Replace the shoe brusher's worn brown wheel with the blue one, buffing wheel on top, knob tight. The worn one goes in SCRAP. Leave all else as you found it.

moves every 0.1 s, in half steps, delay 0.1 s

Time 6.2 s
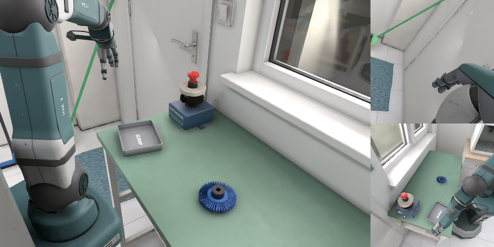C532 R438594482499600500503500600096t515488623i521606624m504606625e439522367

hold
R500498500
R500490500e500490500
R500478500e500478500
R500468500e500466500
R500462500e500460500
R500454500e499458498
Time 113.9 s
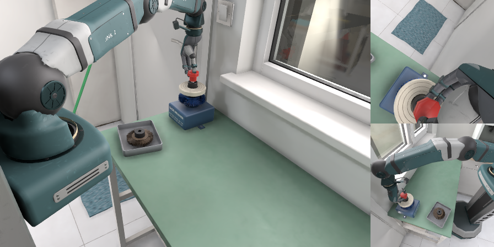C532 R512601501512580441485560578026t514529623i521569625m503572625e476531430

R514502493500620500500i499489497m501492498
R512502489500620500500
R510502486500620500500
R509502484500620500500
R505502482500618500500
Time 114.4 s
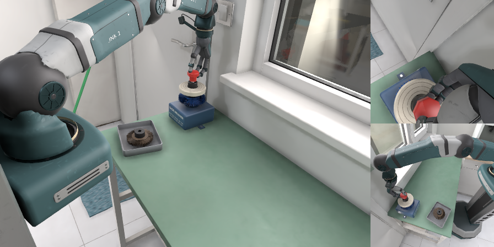C532 R513601502456580459559560554026t516529623i521570625m504572625e479527428

R500502483500618500500t500507498i499488497
R498502482500620500500t499507498i499489497
R493500483500618500500i499488497
R491500484500618500500
R488500486500618500500
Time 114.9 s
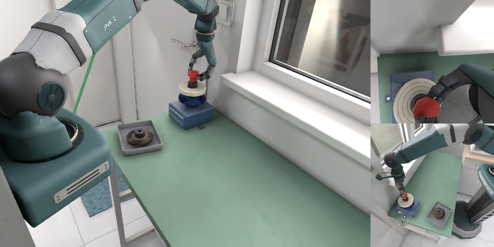C532 R514601501444580522574560471026t517528623i521569625m504571625e478513422

R486500490500620500500
R485500493500618500500
R485500496498616501500
R484500499498602501500
R487500502498582501500
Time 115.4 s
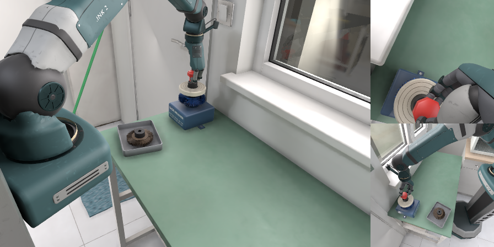C532 R514601500494580560508560421026t516528623i521568625m504570625e473505419

R492500503498548501500
hold
hold
hold
Rt500504499i500495499m500497499
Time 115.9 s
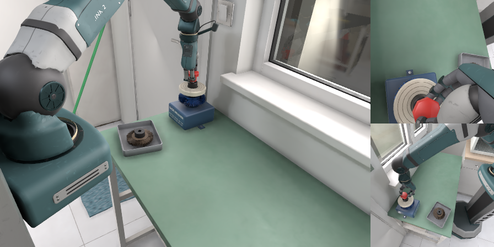C532 R513601499518580558477560424027t516528623i522569625m504570625e471505420

Rt501500500i500499500m500499500
R499500503500498500500t500498500i500502500m500502500
R499502503500492500500t500495500i500504500m500504500
R501504502498466501500t499487501i500510500m500511500
R506506501498434501500t499482501i499514500m500511500
R510504500500406500500t499487501i499509500
R511500502500390500500t500495500
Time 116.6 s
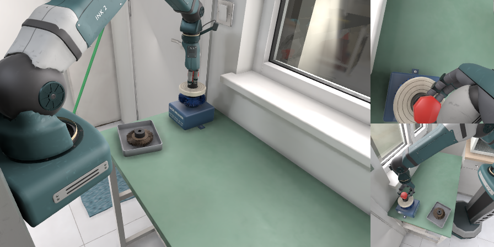C532 R513602500497580560504560420054t515513624i521582626m504582625e472506420

R509500506500382500500
R507500507500382500500i500499500
R506500508500382500500
R502500511502380499500
R501500512502380499500
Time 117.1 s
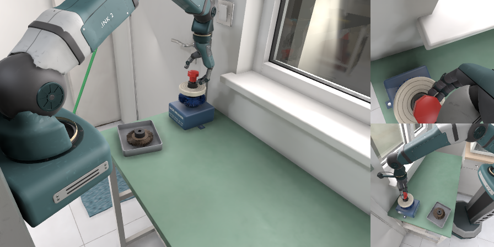C532 R513602501445580524573560467057t515511624i521583626m504583625e477511421

R498500511500382500500
R497500509500382500500
R494500509500382500500
R491500508500382500500
R489500505500380500500
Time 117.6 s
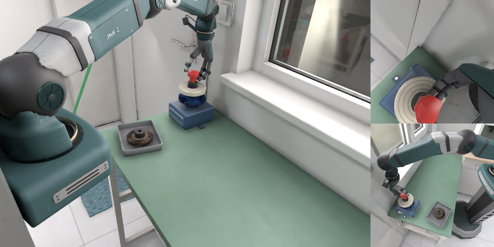C532 R513602501458580457555560557057t515511624i521583626m504583625e479528428

R489500502500380500500
R488500501500382500500
R489500498500382500500
R489500495500380500500
R490498492500382500500
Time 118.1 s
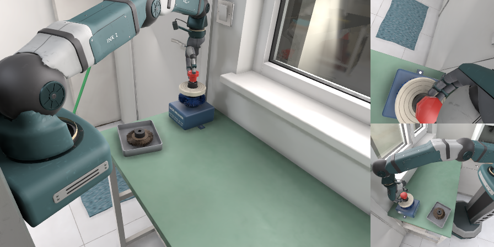C532 R512602501515580442481560578057t515511624i521583626m504583625e476531430

R492500491500382500500
R496500491500382500500
R498500489500380500500
R499498488500380500500
R501498487500382500500
